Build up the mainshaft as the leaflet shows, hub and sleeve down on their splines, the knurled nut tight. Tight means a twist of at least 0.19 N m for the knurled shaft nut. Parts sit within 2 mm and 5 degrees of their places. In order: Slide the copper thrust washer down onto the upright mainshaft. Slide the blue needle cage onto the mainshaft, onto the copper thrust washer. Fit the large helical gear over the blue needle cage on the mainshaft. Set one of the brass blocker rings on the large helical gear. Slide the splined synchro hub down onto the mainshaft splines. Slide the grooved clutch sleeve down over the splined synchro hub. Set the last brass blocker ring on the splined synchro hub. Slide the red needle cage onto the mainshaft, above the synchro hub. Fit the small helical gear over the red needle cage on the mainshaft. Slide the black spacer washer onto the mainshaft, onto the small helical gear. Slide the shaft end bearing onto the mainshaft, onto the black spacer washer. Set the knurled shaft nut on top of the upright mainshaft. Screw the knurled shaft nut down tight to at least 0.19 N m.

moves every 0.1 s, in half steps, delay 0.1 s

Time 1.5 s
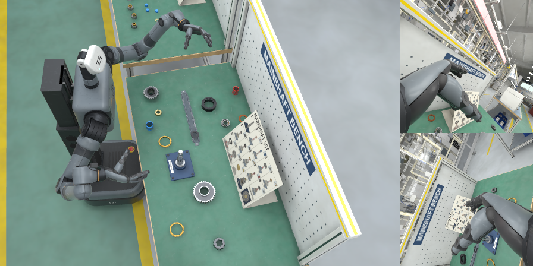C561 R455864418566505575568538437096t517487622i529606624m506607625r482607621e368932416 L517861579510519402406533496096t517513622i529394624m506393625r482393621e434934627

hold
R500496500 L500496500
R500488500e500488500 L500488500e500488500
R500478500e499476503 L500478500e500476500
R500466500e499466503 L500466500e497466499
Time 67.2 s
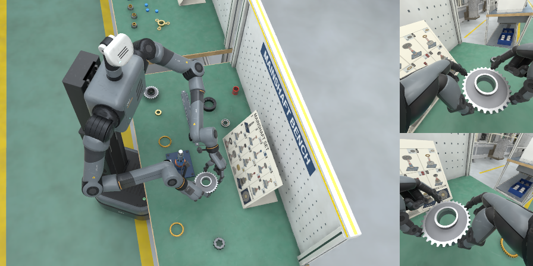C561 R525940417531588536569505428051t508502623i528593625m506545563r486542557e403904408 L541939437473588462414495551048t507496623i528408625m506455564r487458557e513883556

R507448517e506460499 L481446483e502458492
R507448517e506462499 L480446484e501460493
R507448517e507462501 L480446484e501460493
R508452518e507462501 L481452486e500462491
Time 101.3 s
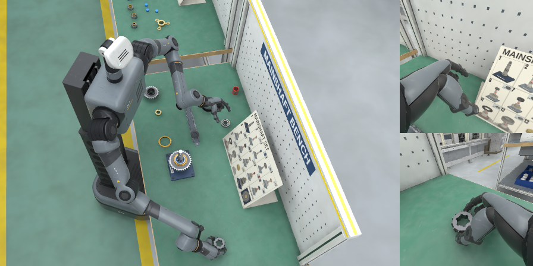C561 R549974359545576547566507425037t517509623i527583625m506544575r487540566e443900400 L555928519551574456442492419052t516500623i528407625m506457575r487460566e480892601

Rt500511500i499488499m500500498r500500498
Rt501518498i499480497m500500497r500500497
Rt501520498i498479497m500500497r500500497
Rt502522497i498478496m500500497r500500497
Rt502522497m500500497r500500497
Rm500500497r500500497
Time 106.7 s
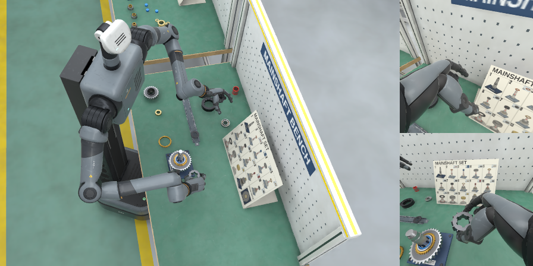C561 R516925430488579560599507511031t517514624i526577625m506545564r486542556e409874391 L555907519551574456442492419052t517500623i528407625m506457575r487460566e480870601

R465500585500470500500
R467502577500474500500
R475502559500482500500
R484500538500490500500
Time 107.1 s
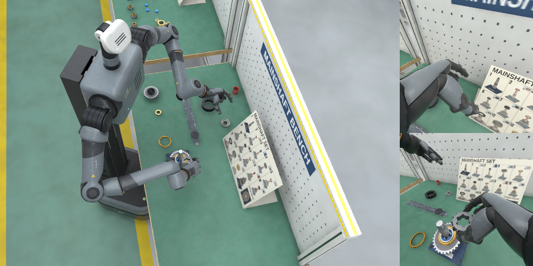C561 R508926448475579556595507532031t517514624i526577625m506545564r486542556e410876392 L555907519551574456442492419052t517500623i528407625m506457575r487460566e480870601

R493500517
R497498504500498500500
hold
hold
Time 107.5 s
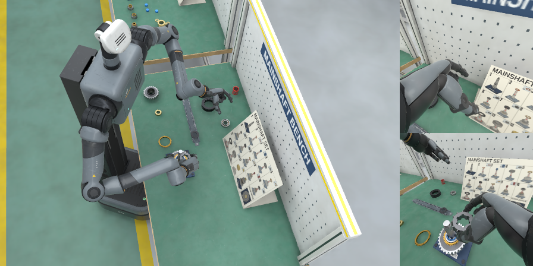C561 R506926451473579555594508535031t517514624i526577625m506545564r486542556e411877393 L555907519551574456442492419052t517500623i528407625m506457575r487460566e480870601

hold
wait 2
R493498517499498498500
R487498535498494496500
R480498543498492496500
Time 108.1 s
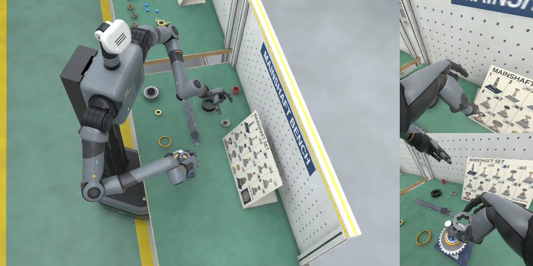C561 R505926453473580554593507536031t517514624i526577625m506545564r486542556e411877393 L555907519551574456442492419052t517500623i528407625m506457575r487460566e480870601

R479498546498494496500
R483504539498496496500
R488512527
R493524515
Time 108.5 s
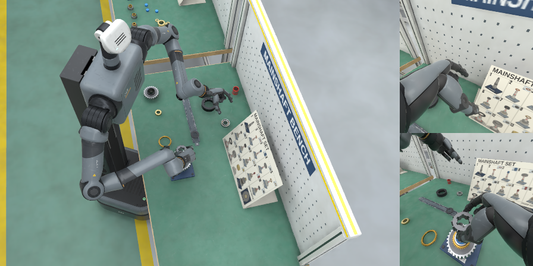C561 R501927462473582551592505539031t517514624i526577625m506545564r486542556e409879395 L555907519551574456442492419052t516500623i528407625m506457575r487460566e480870601

R497534506
R499540503
R500538500
R500530500
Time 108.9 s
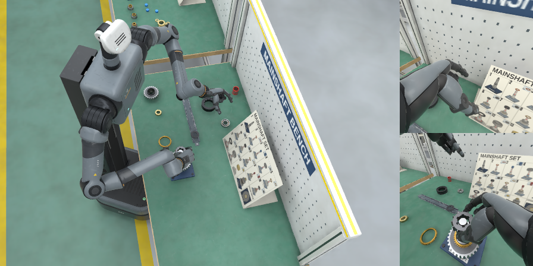C561 R501935463473581552592505540031t517514624i526577625m506545564r486542556e409881397 L555907519551574456442492419052t517500623i528407625m506457575r487460566e480870601

R500522500
R499522498
R499528498
R500536500
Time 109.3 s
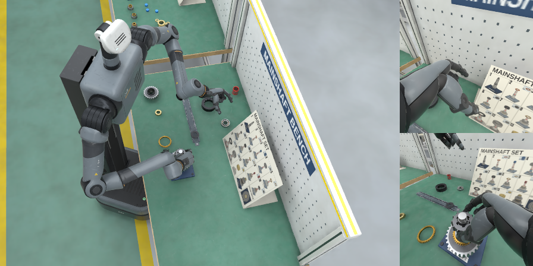C561 R501941463473581552592505539031t517514624i526577625m506545564r486542556e410882399 L555907519551574456442492419052t517500623i528407625m506457575r487460566e480870601

R500538500
R500530500
R500522500
R500518500
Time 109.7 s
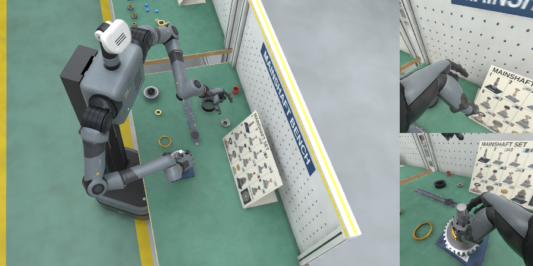C561 R501948463473581552592505540031t517513624i526577625m506545564r486542556e411884401 L555907519551574456442492419052t517500623i528407625m506457575r487460566e480870601

R500520500498500501500
R500520500
R500518500t502523496
hold
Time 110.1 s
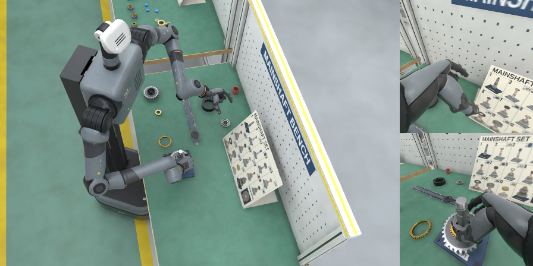C561 R501953463473582551592506539031t518513624i526577625m506545564r486542556e412885402 L555907519551574456442492419052t517500623i528407625m506457575r487460566e480870601

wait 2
R500500500
R500502500t501517498i498484497
Rt500506500i499494500
Rt500499500i500501500
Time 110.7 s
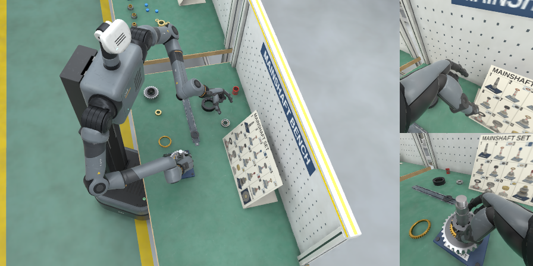C561 R501953463473582551592505539032t517512624i526577625m506545564r486542556e412885402 L555906519551574456442492419052t517500623i528407625m506457575r487460566e480870601

Rt500499500i500501500
Rt500499500i500501500
Rt500498500i500502500
Rt500495500i500506500m500500502r500499502
Rt500490500i501512500m500499506r500499505
Rt500493500i501509500m500500506r500500506
Rt500497500i500504500m500500506r500499506
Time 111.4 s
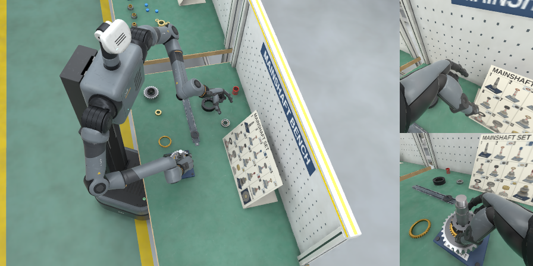C561 R501954463473582551592506539043t517505624i527586625m506544566r487542558e412885402 L555907519551574456442492419052t517500623i528407625m506457575r487460566e480870601

R500496500m500500505r500499505
R501488497m500500504r500499504
R502478495m500500503
R504468491
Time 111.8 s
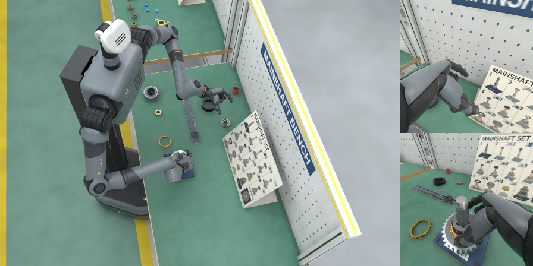C561 R501952463473582551592506540048t517502624i528590625m506544573r487540565e412885402 L555907519551574456442492419052t517500623i528407625m506457575r487460566e480870601

R508462486
R515466473
R522476461
R521488463
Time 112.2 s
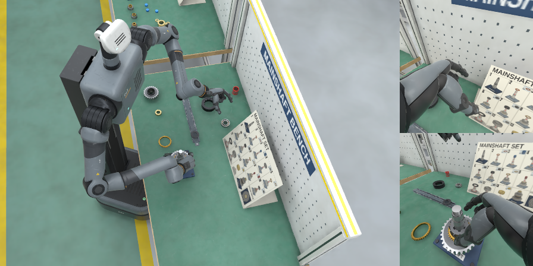C561 R503945460473582551592506539048t517502624i528590625m506544575r487540566e412882399 L555906519551574456442492419052t517500623i528407625m506457575r487460566e480870601

R517494473
R508498486
R503500496
hold
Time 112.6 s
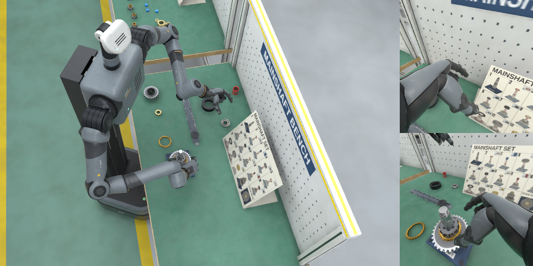C561 R506943454473582551592506539048t517502624i528590625m506544575r487540566e414881397 L555907519551574456442492419052t517500623i528407625m506457575r487460566e480870601

hold
R497490481500506500500 L512498514t500502500i500498500
R497478461502512499500 L527496533503502501500t501508500i501492500
R497464440502520499500 L538496557504506503500t500512498i501489499e496452539
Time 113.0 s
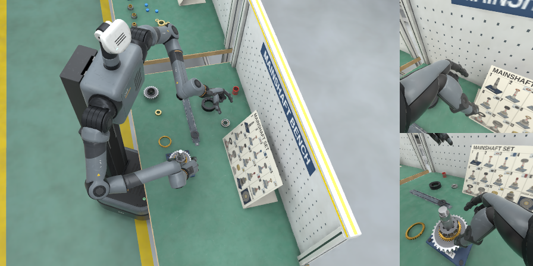C561 R506943452474582551592506538048t517502624i528590625m506544575r487540566e413880396 L556906520551574456442492419052t516501623i528407625m506457575r487460566e480870602

R494454426502528499500 L541498575505510504500i501491499e491432550
R491450421502534499500 L537500592507514505500t500505499e482418555
R493454424504536500500 L524508598510516506500e474412553
R493456429504536500500 L508520598511518508500e470412546
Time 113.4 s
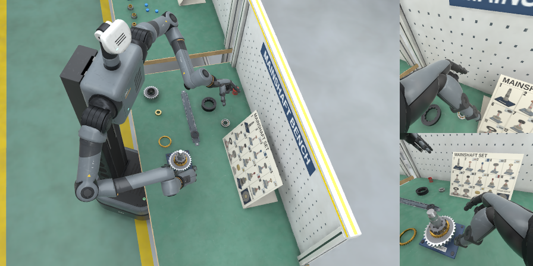C561 R506933437485581556598505519048t517502624i528590625m506544575r487540566e403874392 L564906536546577456436494423070t516513622i529395624m506457575r487460566e477856612

R492458431502536499500 L494534592511518508500e470416537
R494462435502536499500 L477548583510516506500
R493464438502536499500 L467558573510516506500
R492464440502536499500 L458568562508514507500
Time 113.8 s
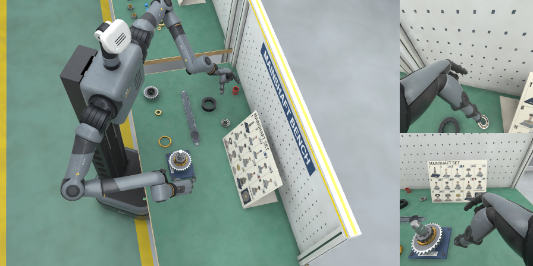C561 R505924422502580560600504491048t517502624i528590625m506544575r487540566e392868391 L563914556535583457427496432070t517513622i529397624m506457575r487460566e471839620

R493464442502536499500 L453574551507512505500
R495466446504536498500 L451578540506510503500
R495466446504536498500 L450582534505510504500e450550500
R493466447502536499500 L449584528504508503500e448556497
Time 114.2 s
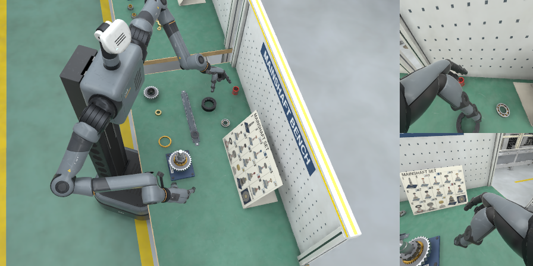C561 R504916409520579558593503464048t517502624i528590625m506544575r487540566e383867395 L553930568528587459421497439070t517513622i529397624m506457575r487460566e463839622

R493468447503536501500 L448586522504506503500e444564490
R494468448503536501500 L451582515503504501500e442568482
R495468446502536499500 L457574512503502501500e450558480
R495466446502536499500 L466558509501502502500
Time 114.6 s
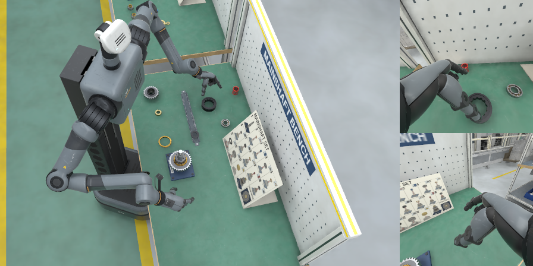C561 R504908397535578552580504440048t517502624i528590625m506544575r487540566e378870401 L541949573524589460418497443070t517513622i529397624m506457575r487460566e451853620

R496466447502536499500 L480538504
R496466447502536499500 L490520503
R495466446502536499500
R497464445502534499500
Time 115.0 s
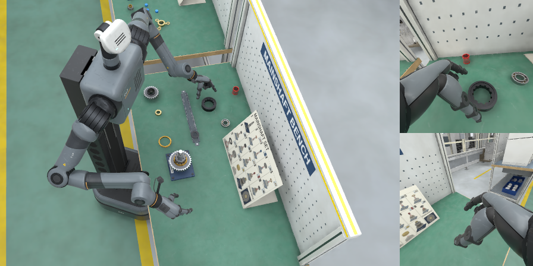C561 R503900385549576542560505420048t517502624i528590625m506544575r487540566e378875407 L536958574523589460417496444070t517513622i529397624m506457575r487460566e445860617

R496462443502536499500
R497462440502536499500
R496460438502536499500
R496458434502536499500
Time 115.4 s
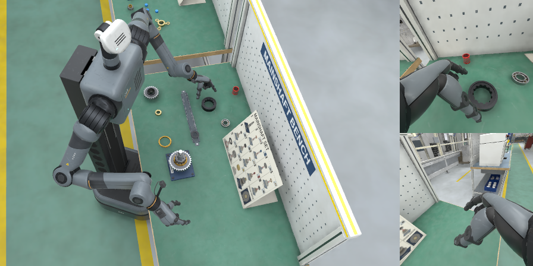C561 R503892371559575528537505407048t517502624i528590625m506544575r487540566e382880410 L536958574523589460417496444070t517513622i529397624m506457575r487460566e446860617

R497456428503534501500e536502474
R498452426503532501500e538496465
R496452427500530500500e539494467
R496464443500522500500
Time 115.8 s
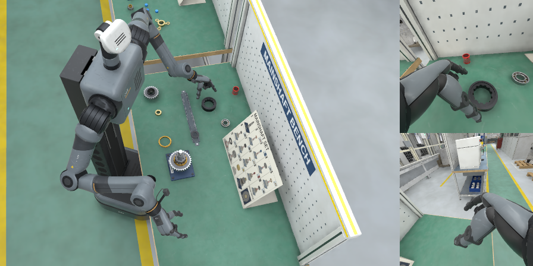C561 R502882355565575513511507401048t517502624i528590625m506544575r487540566e390881405 L536958574523589460417496444070t517513622i529397624m506457575r487460566e446860617

R498476462500514500500
R499488482
hold
hold
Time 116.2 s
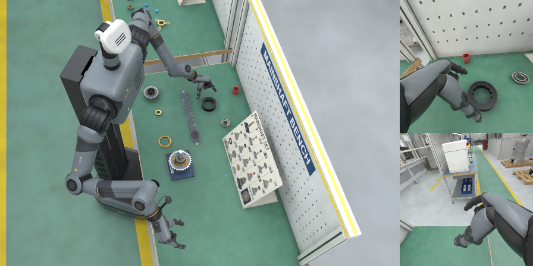C561 R502876346566575506500508400048t517502624i528590625m506544575r487540566e395880401 L536958574523589460417496444070t517513622i529397624m506457575r487460566e446860617

hold
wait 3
L509506484
L518516467
L523530462
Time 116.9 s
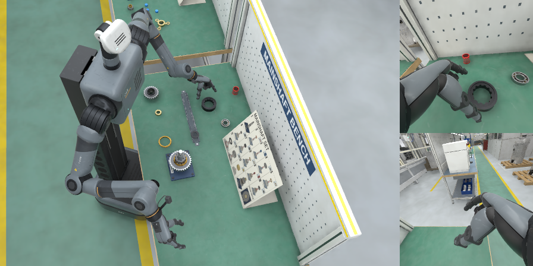C561 R502876346566575505500507400048t517502624i528590625m506544575r487540566e395880401 L537959573523589460417496444070t517513622i529397624m506457575r487460566e446861616

R502500499 L519542469
L510544481e512538473
L503538494
L500528500
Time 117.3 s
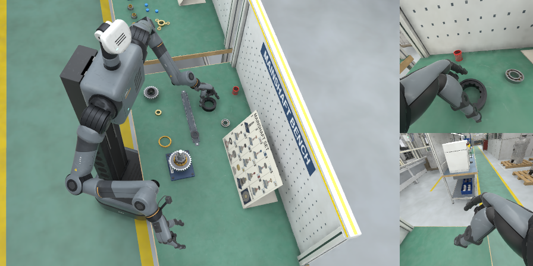C561 R502876346566575506500507400048t517502624i528590625m506544575r487540566e395880401 L541967566523589460417496444070t517513622i529397624m506457575r487460566e450870610

L498518501
L498510501
hold
hold
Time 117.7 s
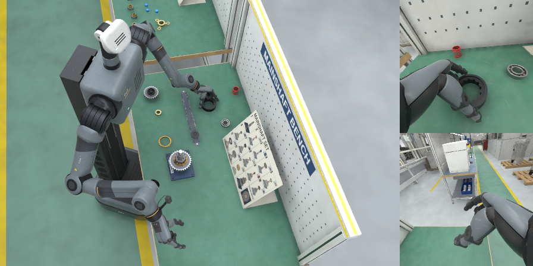C561 R502876346566575505500507400048t517502624i528590625m506544575r487540566e395880401 L541971566523589460417496444070t517513622i529397624m506457575r487460566e449873607

hold
Lt500497501i500502501
Lt500495502i500504501
Li500504500
Lt500496501i500505500
Lt500498501i500504500
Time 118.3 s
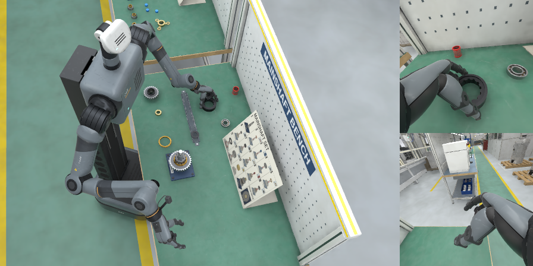C561 R502876346566575505500507400048t517502624i528590625m506544575r487540566e395880401 L541971566523589460417496444064t517509623i528401625m506457575r487460566e449873607

Li500505500
Li500504500
Lt500501500i500504500
Lt500492502i500506501
Lt500477504i498520501m500500498r500499498
Lt501462503i497533498m500500497r500500497
Lt502459502i497537496m500500497r500500497
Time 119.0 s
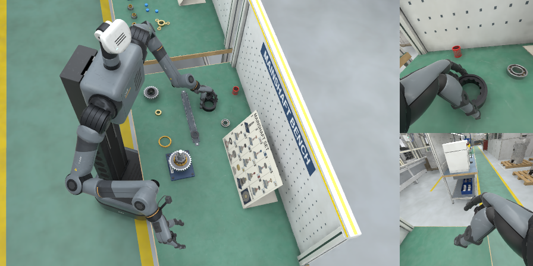C561 R502876346566575505500507400048t517502624i528590625m506544575r487540566e395880401 L541971566523589460417496444059t516508624i528408625m506457574r487460566e449873607

Li497537495m500500497r500500497
Li497538495m500500497r500500497
Lt504462501m500500497r500500497
Lm500500497r500500497
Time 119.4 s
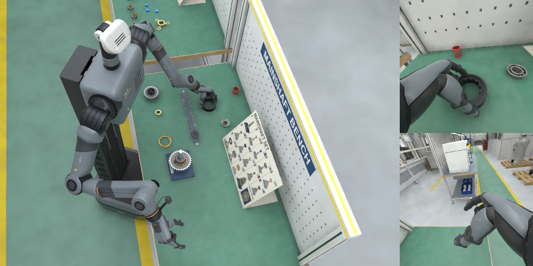C561 R502876346566575506500507400048t517502624i528590625m506544575r487540566e395880401 L541971566523589460417496444056t515505624i528408626m506457570r487460562e449873608

hold
Lm500500497r500499498
hold
hold
L501492502t505462501m500499498r500499498
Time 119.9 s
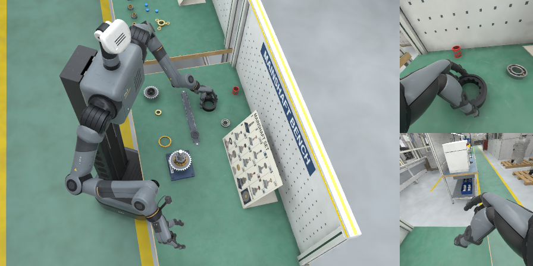C561 R502876346566575506500507400048t517502624i528590625m506544575r487540566e395880401 L541971566523589460417496444056t515504624i528408626m506456565r487459558e449873607

L501484502
L502476499
L501472497
L499462498
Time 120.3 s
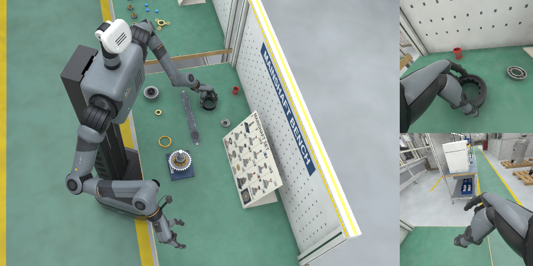C561 R502876346566575505500507400048t517502624i528590625m506544575r487540566e395880401 L541968566523589460417496444056t514504624i528408626m506455564r487458556e449872609

L499458498t508463501r500499500e507470521
L500464500e508474518
L500474500e505482513
L500484500e504490507
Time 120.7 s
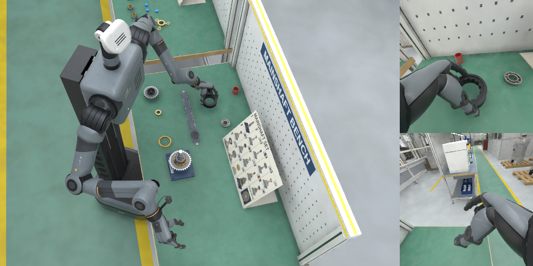C561 R502876346566575505500507400048t517502624i528590625m506544575r487540566e395880401 L541961566523589460417496444056t516504624i528408626m506455564r486457556e450866613

Le504494503
hold
hold
L492490486500504500500
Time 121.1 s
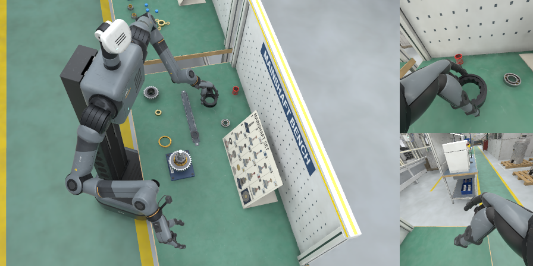C561 R502876346566575505500507400048t517502624i528590625m506544575r487540566e395880401 L541960566523589460417496444056t516504624i528408626m506455564r486457556e451865614

L488482470500508500500
L480474452500512500500
L476468436500518500500
L473464426500524500500e517488507
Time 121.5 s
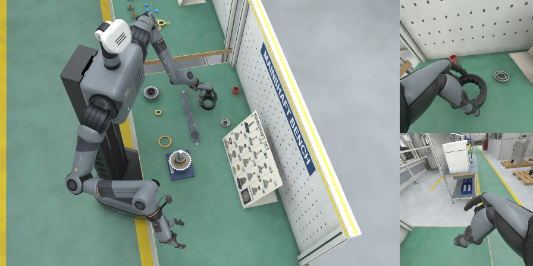C561 R502876346566575505500507400048t517502624i528590625m506544575r487540566e395880401 L538957558520589459413496450056t516504624i528408626m506455564r486457556e451864614

L472460420500528500500e523486505
L471460418500532500500e527486503
L473460417498534501500e531486503
L471462418498536501500e537488500
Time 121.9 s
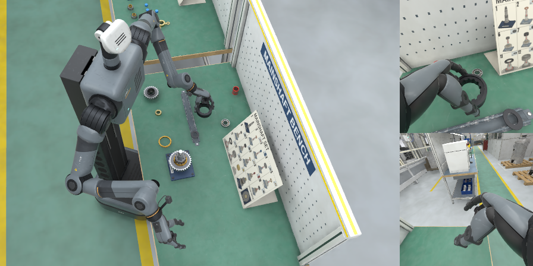C561 R502876346566575505500507400048t517502624i528590625m506544575r487540566e395880401 L532949540510589456405497470056t516504624i528408626m506455564r486457556e455862615

L472462420500536500500e540488498
L472462420500536500500e544488497
L474462419498536501500
L474460419498538501500
